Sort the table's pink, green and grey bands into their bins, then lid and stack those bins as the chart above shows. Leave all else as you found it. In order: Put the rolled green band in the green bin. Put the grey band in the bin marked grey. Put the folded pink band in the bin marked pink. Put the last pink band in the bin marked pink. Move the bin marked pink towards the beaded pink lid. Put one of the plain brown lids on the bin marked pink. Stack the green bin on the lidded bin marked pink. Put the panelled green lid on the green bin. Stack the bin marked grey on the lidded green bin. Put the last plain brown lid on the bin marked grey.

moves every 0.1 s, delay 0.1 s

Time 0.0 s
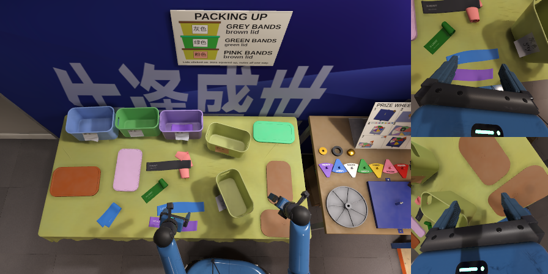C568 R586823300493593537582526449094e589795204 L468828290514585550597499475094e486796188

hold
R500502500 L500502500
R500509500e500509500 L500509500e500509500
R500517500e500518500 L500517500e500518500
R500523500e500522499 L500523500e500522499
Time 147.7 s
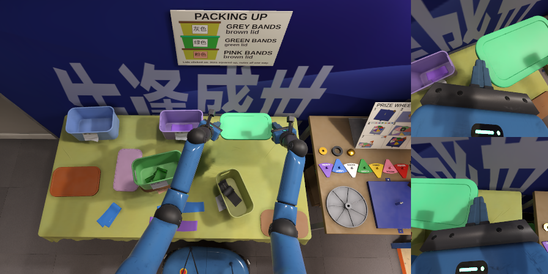C568 R579789383483565574597500523000e568758263 L515790384540572557582500442000e466752275

B495506501
B495506501
B496505501
B497504501
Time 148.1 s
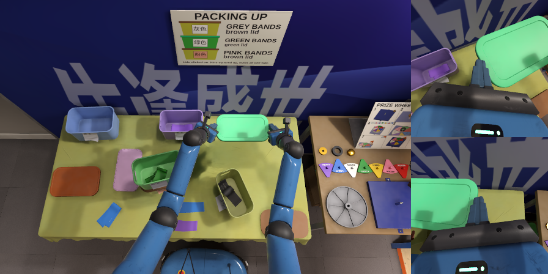C568 R576789381483565574597499523000e565758261 L511790382540572557582500443000e463752273

B498502501
B498501500
hold
B499501500
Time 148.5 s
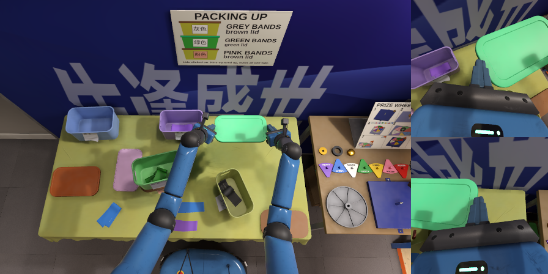C568 R574789380483565574597499523000e564758260 L509790381540572557582500443000e461752272

B499502501
B498504501
B496505501
B495505501
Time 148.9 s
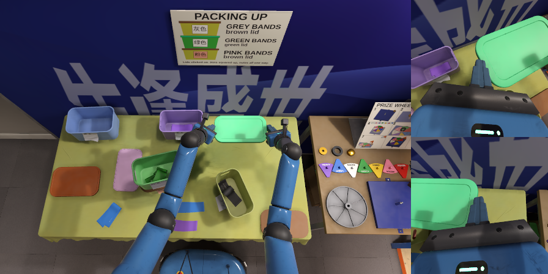C568 R573789380483565574597500523000e563758260 L509790381540572557582500443000e460752271

B494506501
B494507501
B494508501
B494507502
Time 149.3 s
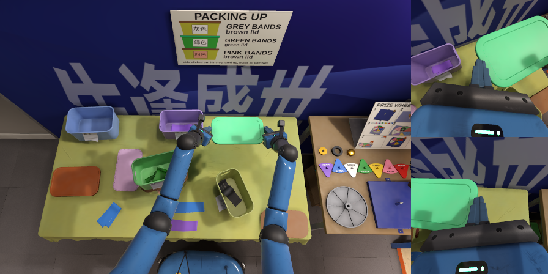C568 R569789378482565574597499524000e560758257 L505790378539572557582500443000e457752269

B494507502
B494507502
B494508501
B494507501
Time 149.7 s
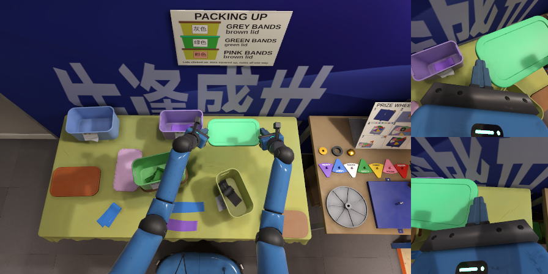C568 R565789376482565574597499524000e556758255 L501790376539572558583500444000e453752266

B495506501
B496505501
B497504501
B497502501
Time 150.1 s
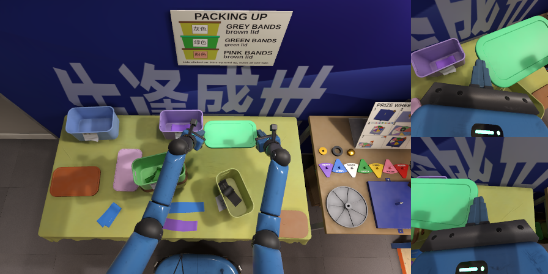C568 R561789374482565574597499524000e553758253 L497790374539572558583500444000e450752264

B498501500
hold
B500501500
B499502501
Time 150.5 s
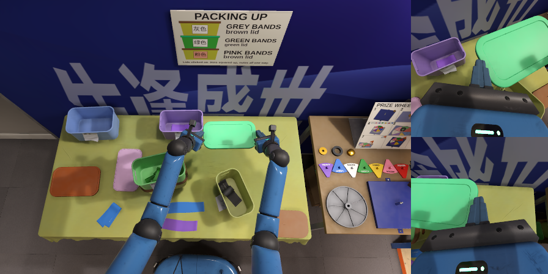C568 R561789373482565574597499524000e552758253 L496790373539572558583500444000e449752263

B497504501
B496505501
B495506501
B494506501
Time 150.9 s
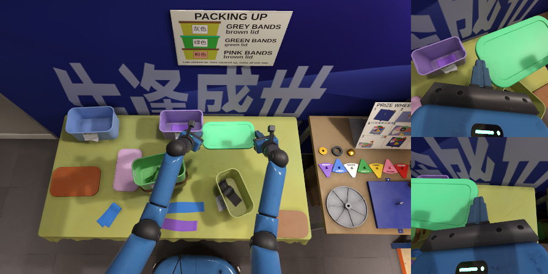C568 R559790373482565574597500525000e550758252 L495790373539572558583500444000e448752262

B494507501
B494507502
B494508502
B494507502
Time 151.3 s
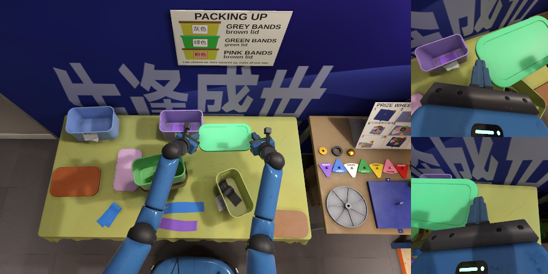C568 R555789370481565574597499525000e547758250 L490790370539572558583500444000e444752259

B494507501
B494507501
B494507501
B495506501
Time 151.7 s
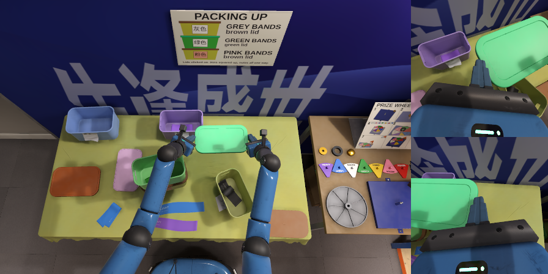C568 R551789368481565573597499526000e543758247 L486790367538572558583500445000e441752256

B496505501
B497504501
B498502501
hold
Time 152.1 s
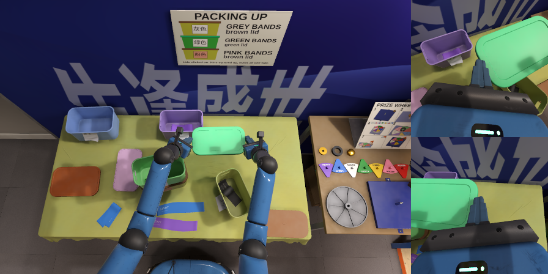C568 R548789366481565573597499526000e541758246 L483790365538572558583500445000e438752255

B499501500
B498502500
B497503500
B496504501
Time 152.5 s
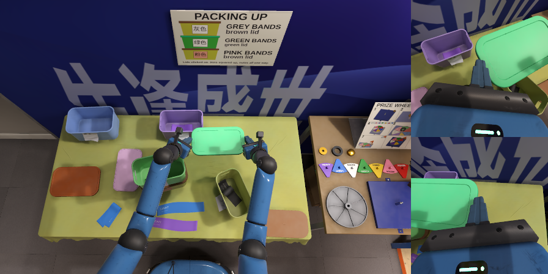C568 R547789366481565573597500526000e540758245 L483790365538572558584500445000e437752254

B495506502
B494507502
B494508501
B494507501
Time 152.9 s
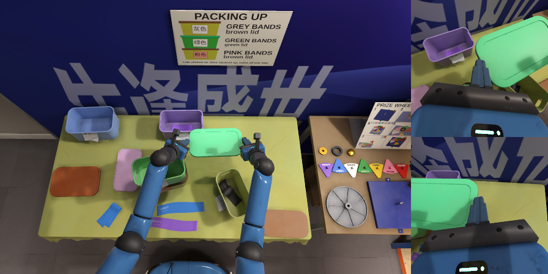C568 R544789364480565573596499526000e537758244 L479790363538572558584500445000e435752252

B494507501
B495506501
B496505501
B497504501
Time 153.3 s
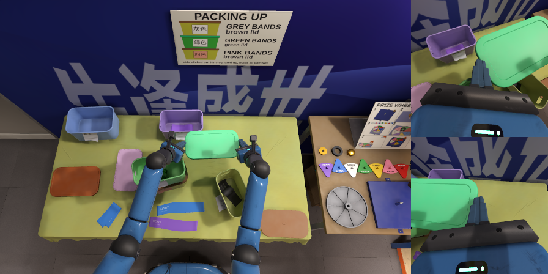C568 R540789362480565573596499527000e534758241 L475790360538572559584500446000e431752249

hold
B499501500
hold
hold
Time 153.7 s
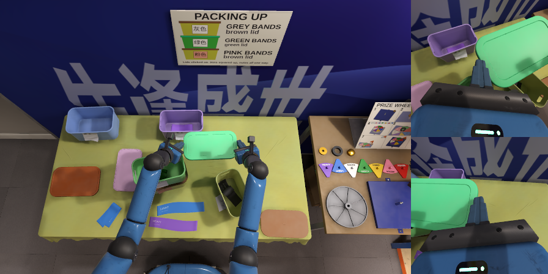C568 R538789361480565573596499527000e533758241 L474790359538572559584500446000e430752248

hold
hold
hold
R486500492500498501500 L494498489500499499500
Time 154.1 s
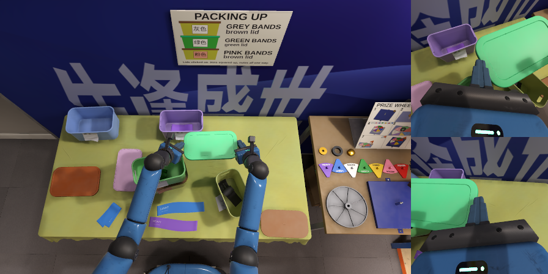C568 R539789361480565573596499527000e533758240 L474790359538572559584500446000e430752248

R476501484500496501500 L484499478500498499500
R467500477500495501500 L476500468500497499500
R462499473500494501500 L471499463501496499500
R459500471500494501500 L468500460501495499500
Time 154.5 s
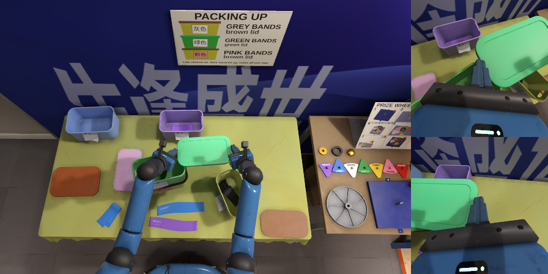C568 R529790354477565572595499531000e530762235 L465790350535572560586500450000e426760240

R459501471500494501500 L468500460500495499500
R460502471500493501500 L469501461500496499500
R460501472500493501500 L470501462500496499500
R460501472499493501500 L469501461499495499500
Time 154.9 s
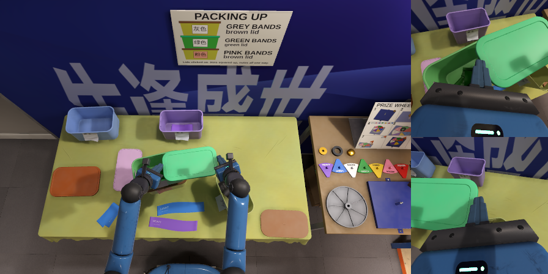C568 R513790342472565571592499538000e524768224 L450790332530571563590501457000e419770222

R461501472499494501500 L470500462500495499500
R466501475500495502500 L475500468500497499500
R473500481500495502500 L483500476500498499500
R484500490 L492500487
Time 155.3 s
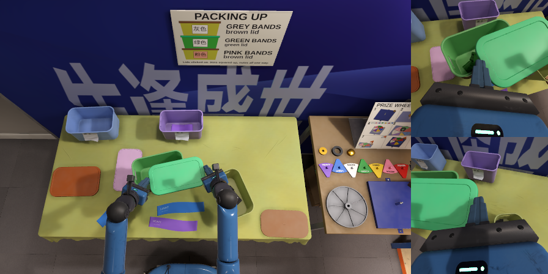C568 R501790332467565569590499544000e520772215 L438791319526571565593501463000e415775206

hold
hold
hold
hold
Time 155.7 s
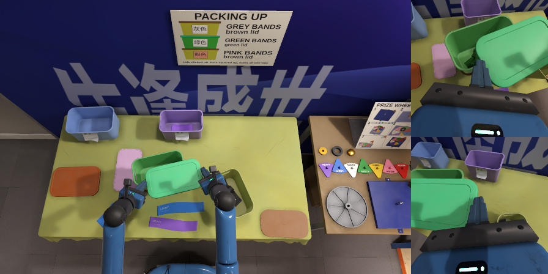C568 R498790330466565568589499546000e520773213 L435791316525572565593501464000e414776202

hold
R483499502502499501500 L490498505502500499500
R470499508504499502500 L477498511505501500500
R459499514506499502500 L466498515507501501500
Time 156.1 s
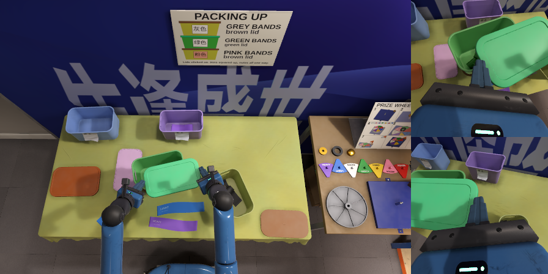C568 R494790331465563569589499546000e519773213 L431791317524570567593502464000e414776202

R454500516507499503500 L462499517508501501500
R465504511510499504500 L473503514511501501500
R480507506512499504500 L488507508512501502500
R490508506509499503500 L498508508509500501500
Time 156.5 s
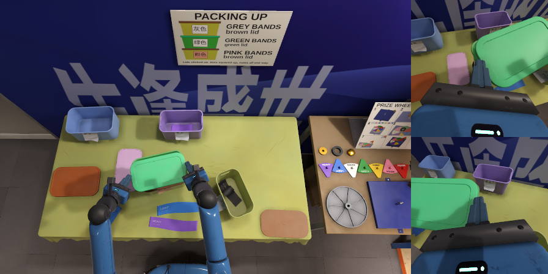C568 R480792338464553577589495545000e515772215 L417792323523562575593510464000e411776202

R494508509 L501508511504500500500
R494505511 L501505513
R493503511 L500502513
R493501510 L500501512
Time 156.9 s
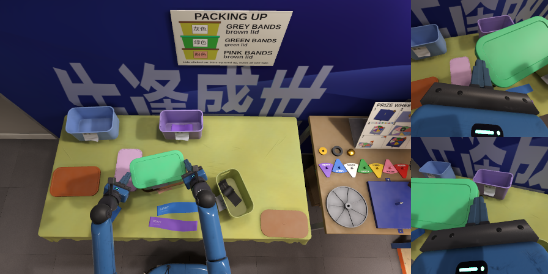C568 R479794342463547580589494545000e515772216 L416795327521558579593513465000e411776202

R493501508498499500500 L501501509499501499500
R494501504495499500500 L502501505496501498500
R496503501492499499500 L503503502493501497500
R496505500491499499500 L504505501491501497500
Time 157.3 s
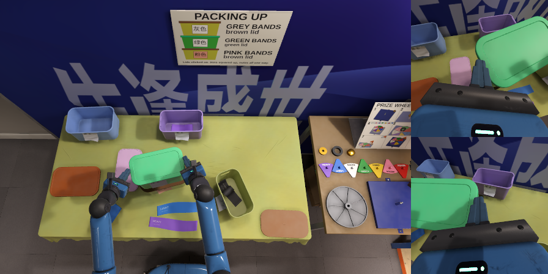C568 R477796345464552577589495545000e514770221 L415796331522561576593510465000e411775207

R496505500491499499500 L503505502491501497500
R496506500490498499500 L503505502491501497500
R495505500491498499500 L503505502492500497500
R496504498494499499500 L504504499494500498500
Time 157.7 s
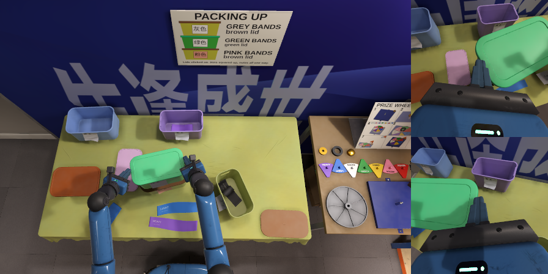C568 R478798346465561571589499546000e513767226 L415798331524569568593503464000e410773213

R497503495 L505503497
L505501497
hold
hold
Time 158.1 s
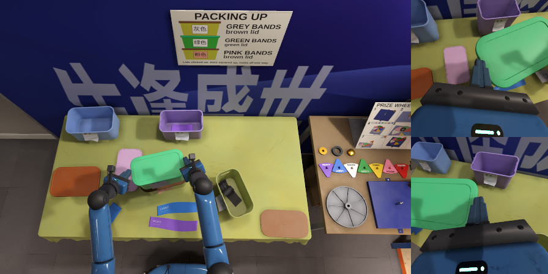C568 R478799345466565568589499546000e513767227 L415800331524572565593501464000e410773215

hold
R496504500 L504504501
R495509500 L504508501
R495513500 L505512501
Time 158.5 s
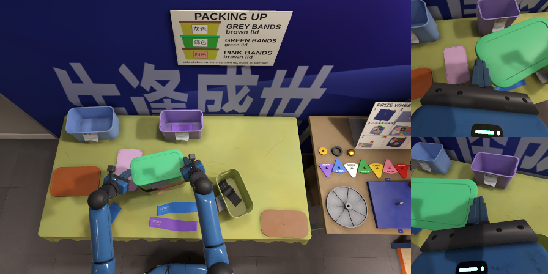C568 R478799345466565568589499546000e513767227 L415800331524572565593501464000e410773215

R495516501 L505516502
R495518502 L504517503
R495518502 L504517504
R494518502 L504518503
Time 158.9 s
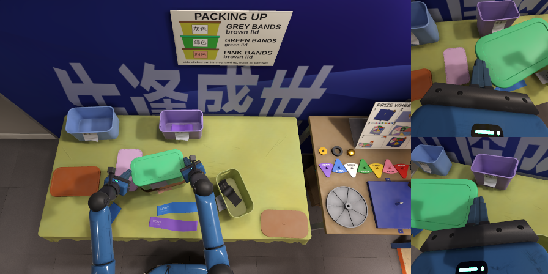C568 R478800345465563570589499545000e513766227 L415800331524570567594501465000e410773214

hold
hold
hold
hold
hold
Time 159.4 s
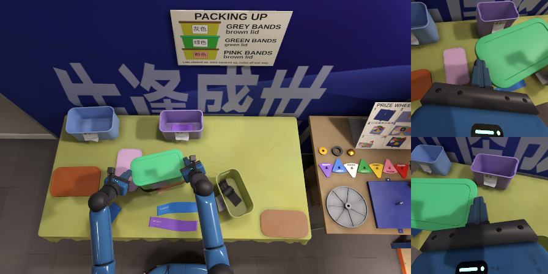C568 R478801345465563570589499545000e513766227 L415800331525570567594501465000e410773214

R495508500 L503511502
R496502499 L502505501
R499497500 L499501500
R503492500 L496496498
R507483500 L492486496
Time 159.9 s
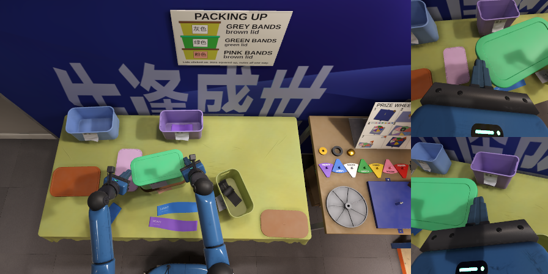C568 R478801345465565568589500546000e513767227 L415800331525571566593500464000e410773214

R510476500 L490477496
R509475500 L492475497
R507479501 L495478498
R504488502 L497487500
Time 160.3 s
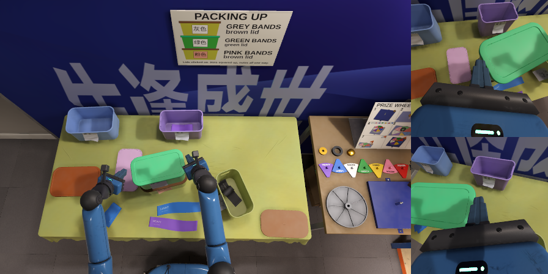C568 R481793345465565567589500546000e514766228 L412793330525572565593500464000e408773216

hold
hold
hold
R508507491501501499540
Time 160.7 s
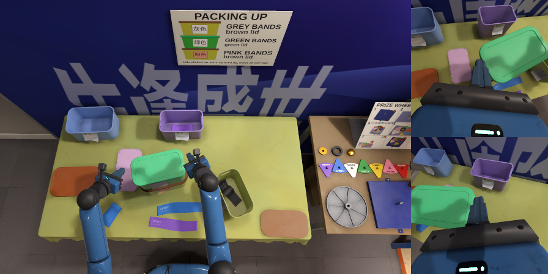C568 R482789346465565567589500546000e514766229 L411789329525572565593500464000e408772217

R518516482501502497540
R525525474502502495540
R529528471503502495540 L500500499
R531530469503502495540
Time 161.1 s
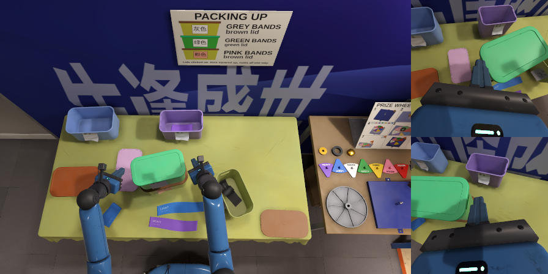C568 R489795339469566569589496544000e516770221 L410789329525572565593500464000e408772217

R531530469502503494530
R531531470502503494500
R530530470503502494500
R531530470503502494500
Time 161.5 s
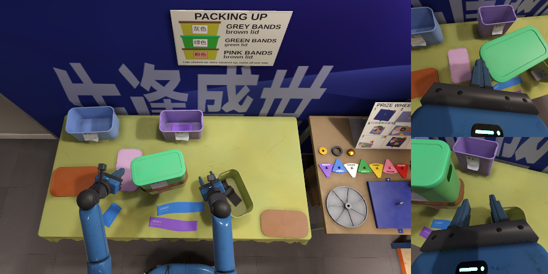C568 R503808326477565572590486541045e520775204 L410789329525572565593500464000e408772216

R530529470502503495500
R525524475502503496500
R518518482502502496500
R510510490
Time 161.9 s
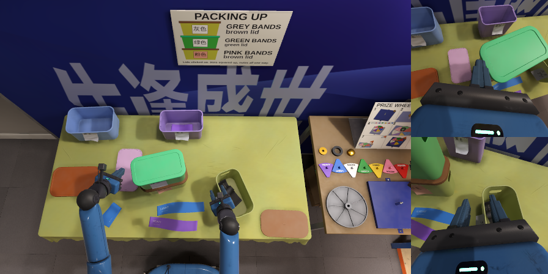C568 R514819314484564575590479537045e521777189 L410789329525572565593500464000e408772216

hold
hold
hold
hold
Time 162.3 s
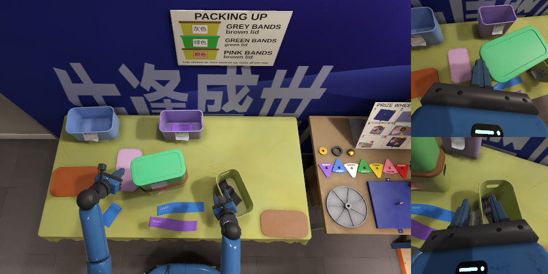C568 R518823311487563576590476536045e520777187 L410789329525572565593500464000e408772216

R502512502
R503523504500501500500
R505528504
R506528504
